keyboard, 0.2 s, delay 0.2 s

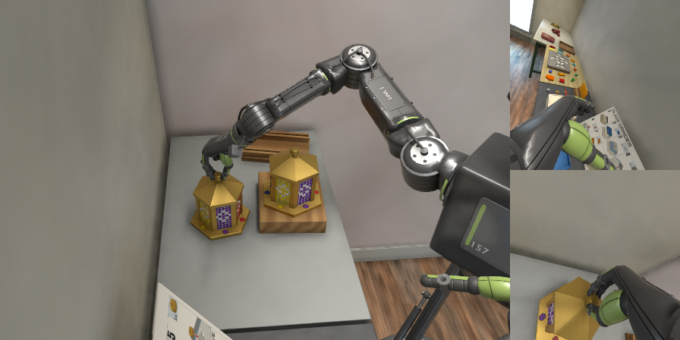R -98 814 928, -2 100 0, -93 -2 36, 12, tips 15 33 124, 24 59 125, 6 62 125, -10 42 56, -22 41 51. L 227 508 302, -92 38 7, 1 -16 99, 96, tips 15 12 123, 21 -106 124, 4 -106 125, -13 -107 122, -28 -104 102. Base. Camera 985, 0 65 76, 100 0 0

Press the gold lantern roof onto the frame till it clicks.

R> r1 z9 thumb 0 -5 0 index 0 5 0 middle 0 5 0
